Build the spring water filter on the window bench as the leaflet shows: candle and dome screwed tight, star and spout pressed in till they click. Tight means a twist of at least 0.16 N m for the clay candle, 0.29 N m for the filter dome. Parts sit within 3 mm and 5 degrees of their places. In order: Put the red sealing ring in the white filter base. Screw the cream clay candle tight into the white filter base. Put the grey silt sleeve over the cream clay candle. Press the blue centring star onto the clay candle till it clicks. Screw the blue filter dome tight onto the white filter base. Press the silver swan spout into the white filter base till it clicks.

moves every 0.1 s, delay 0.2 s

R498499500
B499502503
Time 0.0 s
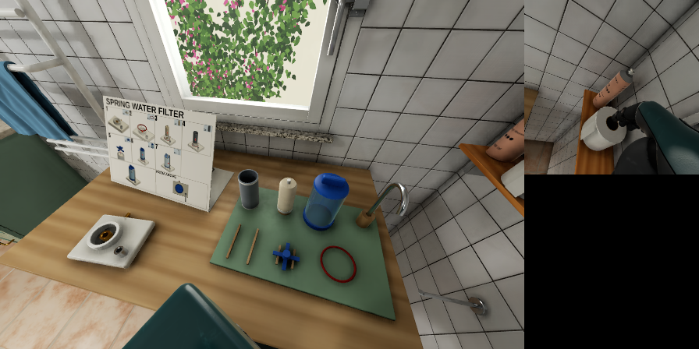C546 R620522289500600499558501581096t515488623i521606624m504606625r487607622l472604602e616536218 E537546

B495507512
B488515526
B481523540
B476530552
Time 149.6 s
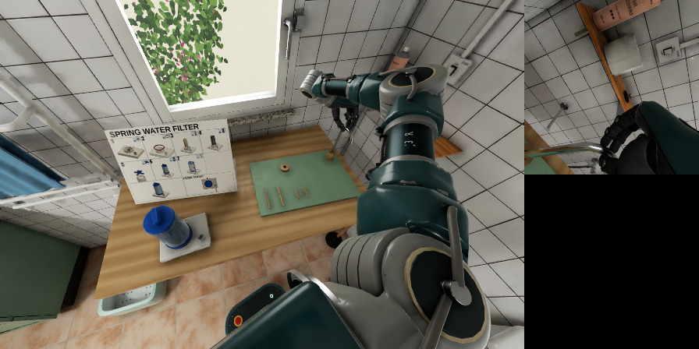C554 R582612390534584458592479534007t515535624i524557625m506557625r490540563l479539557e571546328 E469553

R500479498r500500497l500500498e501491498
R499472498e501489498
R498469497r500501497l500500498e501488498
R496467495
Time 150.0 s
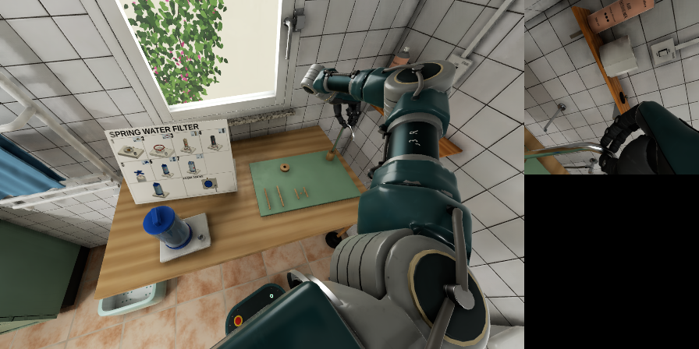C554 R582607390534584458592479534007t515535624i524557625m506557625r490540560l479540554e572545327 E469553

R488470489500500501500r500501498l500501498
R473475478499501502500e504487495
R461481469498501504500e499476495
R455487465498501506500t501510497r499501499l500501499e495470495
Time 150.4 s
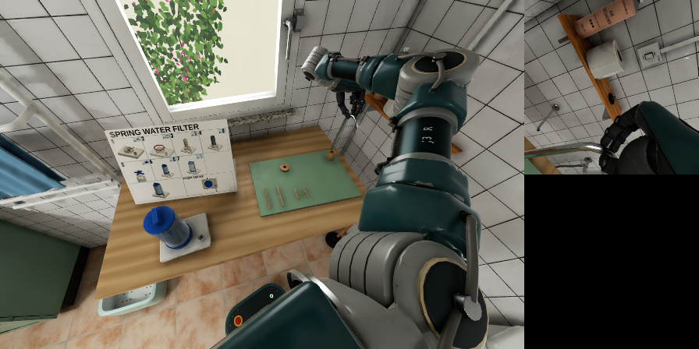C554 R579595388533585458592480534007t515535624i524557625m506557625r490541557l479540552e574540325 E469553

R454491464497502509500e494472495
R454495463496502511500e494477495
R455497463496502511500r500502499e495482496
R454498463496502511500e495487498
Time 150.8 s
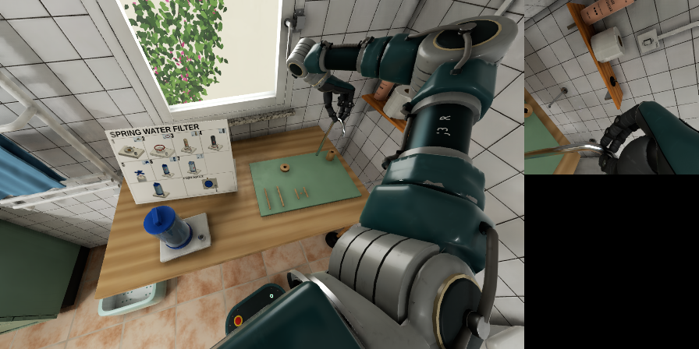C554 R561590374525586455594490533007t515535624i524557625m506557625r490542556l478541551e574530323 E469553

R453499464496502510500e495492500
R452500464497501509500e493495502
R452501463497501507500e490495503
R451501462498500506500e485494505
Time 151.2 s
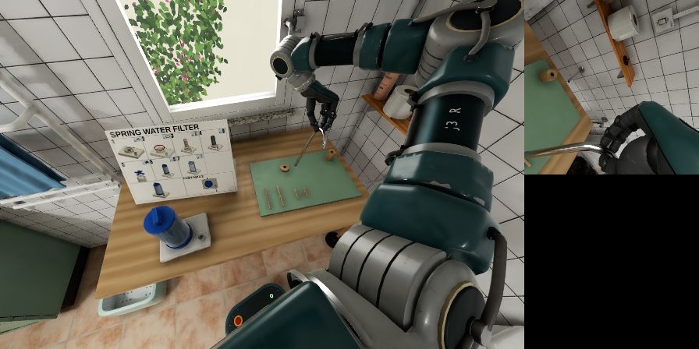C554 R540590358511586450595505531007t515535624i524557625m506557625r490543556l478542551e572523321 E469553

R451501462498500504500e481493506
R450502462499499502500e475492508
R450502462e468491509
R449503461500498499500e461490509
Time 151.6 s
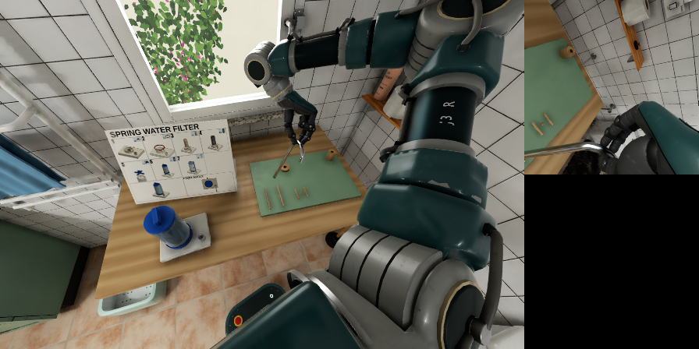C554 R524590345507586449594511531007t515535624i524557625m506557625r490543556l478542551e567520323 E469553

R450503461501497497500e454489508
R449503461502497495500
R449503462502497493500
R450504462503496492500
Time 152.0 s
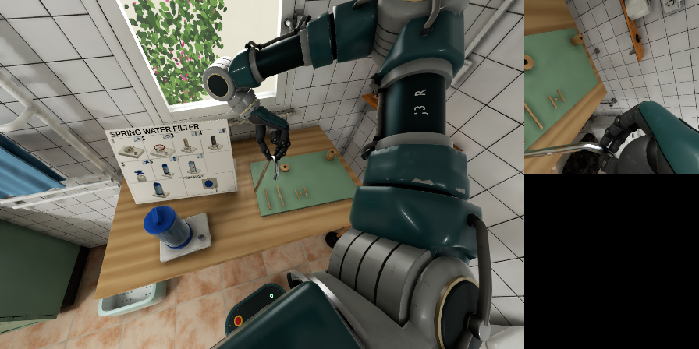C554 R505591330512586450593507535007t515535624i524557625m506557625r490543556l478542551e551516326 E469553

R450504462503496491500
R450504462504496490500e426493486
R451503462504496490500e423492477
R451503462504496491500e428498474
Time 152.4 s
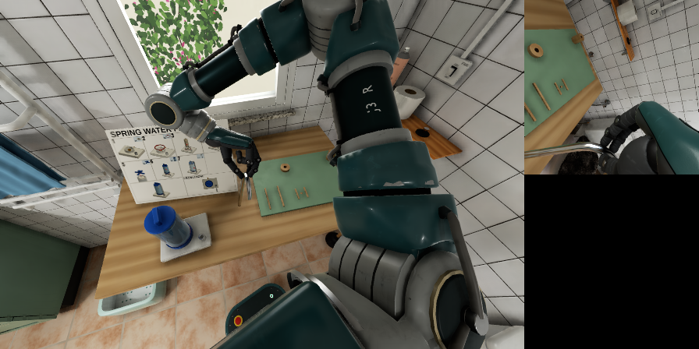C554 R486593315525586455591494540007t515535624i524557625m506557625r490543556l478542551e526513326 E469553

R453504463503497493500e439508477
R456504466502498495500e449515481
R464503472e465520490
R474502479500499499500e478522498
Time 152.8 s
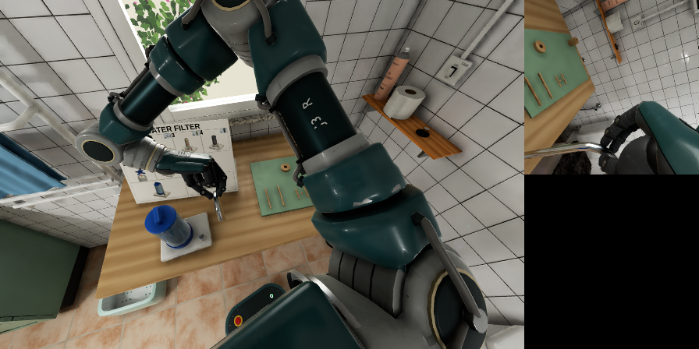C554 R468594301538584462587480544007t515535624i524557625m506557625r490543556l478542551e498512317 E469553

R486502488e489517501
R494501494
hold
hold
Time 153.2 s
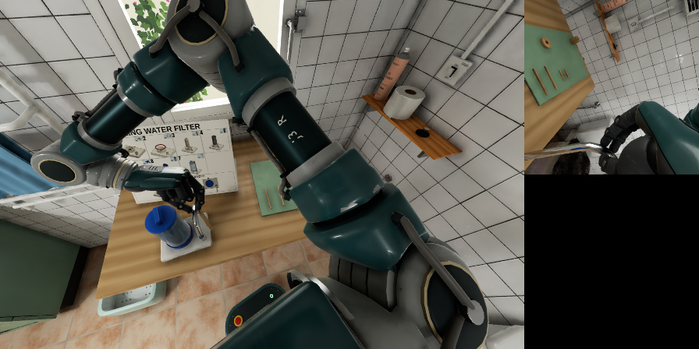C554 R459595294540583463586479545007t515535624i524557625m506557625r490543556l478542551e487519314 E469553

hold
hold
hold
R501500499
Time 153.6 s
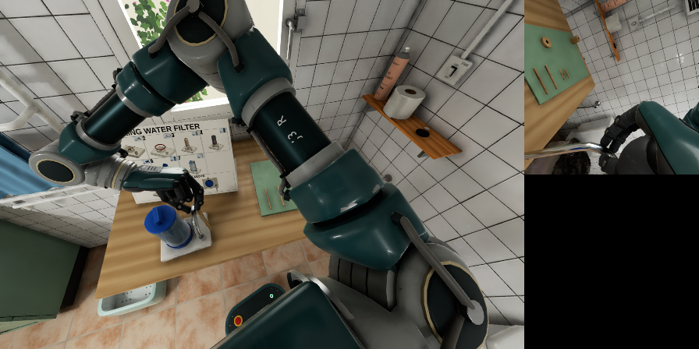C554 R458595294540584462587479545007t515535624i524557625m506557625r490543556l478542551e487520314 E469553

hold
hold
R500500499
hold
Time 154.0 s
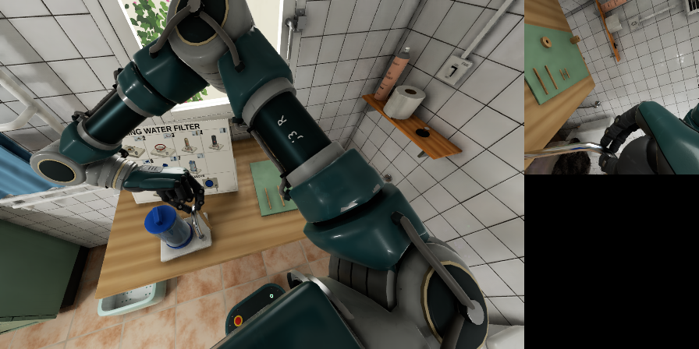C554 R459595294540584462587479545007t515535624i524557625m506557625r490543556l478542551e487520314 E469553

hold
R495501497500501500500
R489504495
R483507492500501500500e483508491
R480509491500502500500e480508488
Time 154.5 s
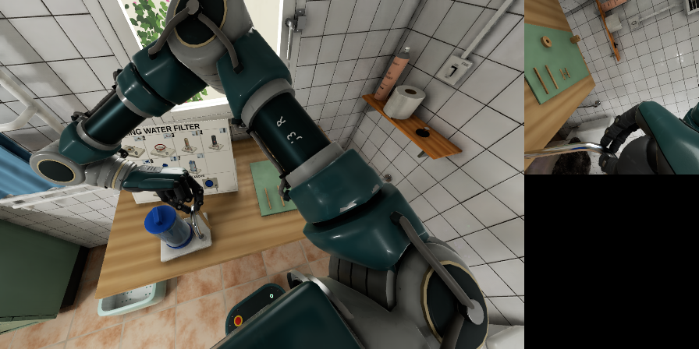C554 R457595294540583462587479545007t515535624i524557625m506557625r490543556l478542551e486520314 E469553

R482510492
R487511494500502500500
R494509497
R498507498
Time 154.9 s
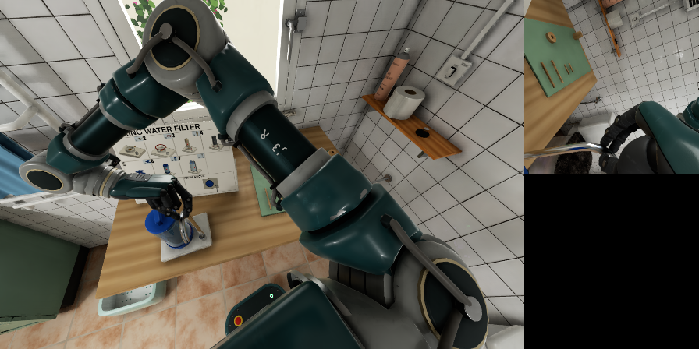C554 R451600291539583461588479543007t515535624i524557625m506557625r490543556l478542551e480524310 E469553

R500506499
R501506499e499509503
R501506499e500509504
R501505499e499508503
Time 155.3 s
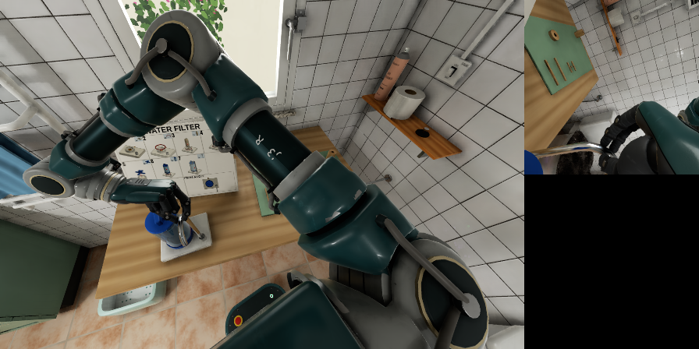C554 R449603291539583461588479542007t515535624i524557625m506557625r490543556l478542551e478527309 E469553

R500503499e499506502
hold
hold
hold
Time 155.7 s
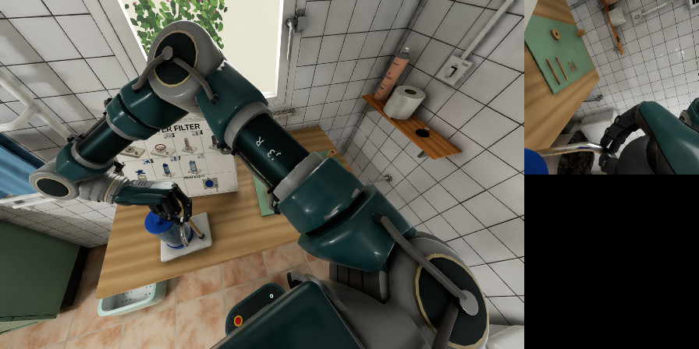C554 R449605291539583461588479542007t515535624i524557625m506557625r490543556l478542551e478529311 E469553

R500503498500498500500
R500507498500497499500
R500509498500497499500
R500508499e498510502
R501506499e500508503
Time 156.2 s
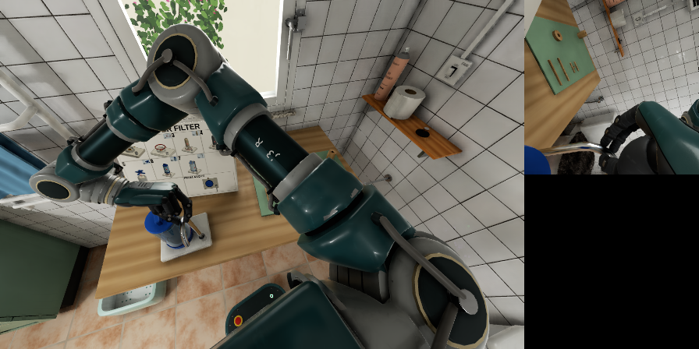C554 R449606291540583461587479544007t515535624i524557625m506557625r490543556l478542551e477530310 E469553

R501504499e499507502
R501503499e500504501
Re500503501
hold
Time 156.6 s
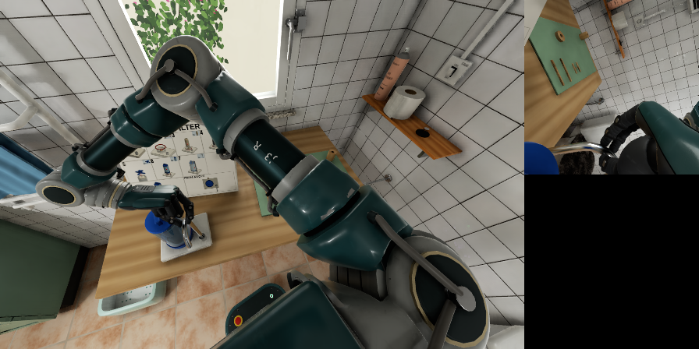C554 R449608291541583462586478545007t515535624i524557625m506557625r490543556l478542551e477533311 E469553

hold
hold
R500501498500498500500t501505499i499497499m500497499
R500500498500497500500t501500500i500499500m500499500
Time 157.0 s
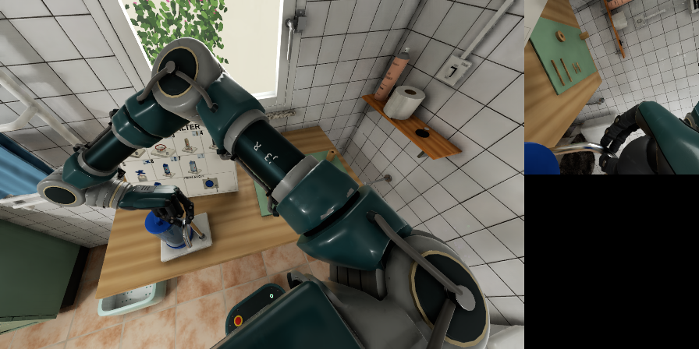C554 R449609291541583462587478545007t515535624i524557625m506557625r490543556l478542551e477533311 E469553

Rt500499500i500501500m500501500
R500500498t500498500i500502500m500502500
Rt500498500i500502500m500503500
R500498499t500497500i500503500m500503500e498497497
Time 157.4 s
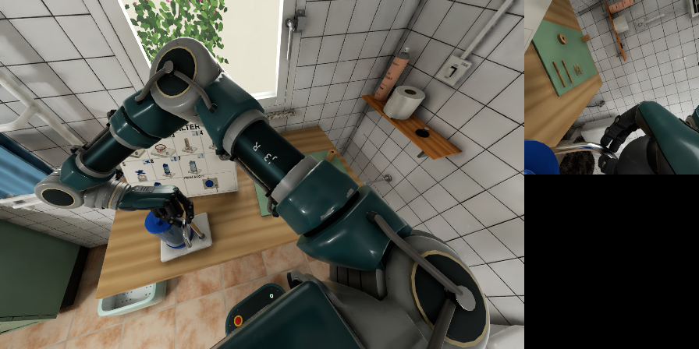C554 R449609291542583463585478547010t515533624i524558625m507558625r490543556l478542551e476533311 E469553

R501490499t500492500i500509500m500510500r500498504l500499503e499489495
R503479499t500487500i500514500m500514500e502479494
R512467503t500483500i500518500m500518500r500498507l501498506e512469498
R522461507t500483500i500517500m500517500r500500504e521463501
R525466508t500489500r500500504l500500503e524468504
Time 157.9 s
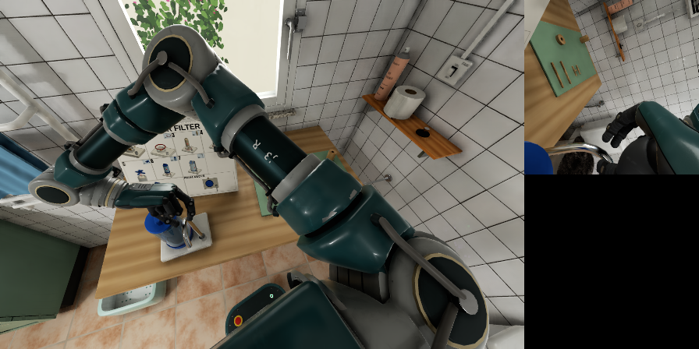C554 R450603291542583463585478547032t515523624i524570626m507570625r490541559l478541554e478525309 E469553

R520477506t500495500r500500502l500500502e518479503
R511489503i500502500r500500502l500500502
Rr500500502
hold
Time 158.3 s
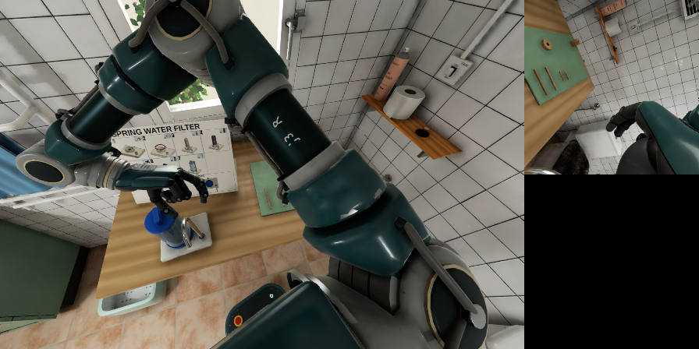C554 R458591294541583463585479547059t515509624i524584626m507584625r490541564l478540558e486515310 E469553

Rr500499501
hold
hold
hold
